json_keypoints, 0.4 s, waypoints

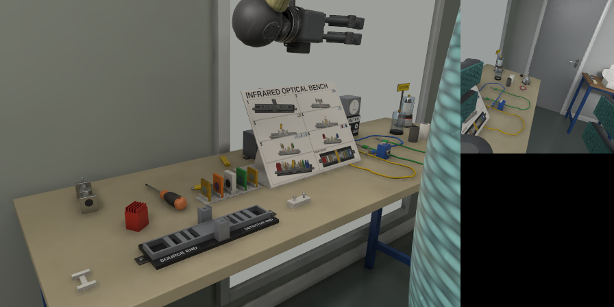R 607 -252 434, 15 -99 -7, -99 -15 -1, 112. Camera 24 367 433, 81 -50 -32, -52 -85 0
{"arm": {"points": [588.9, -133.3, 442.6, 672.6, -241.5, 435.1, 542.2, -261.7, 433.2]}}

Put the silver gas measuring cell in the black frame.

{"arm": {"points": [599.1, -80.2, 443.1, 691.9, -180.6, 435.7, 563.8, -212.2, 433.8]}}
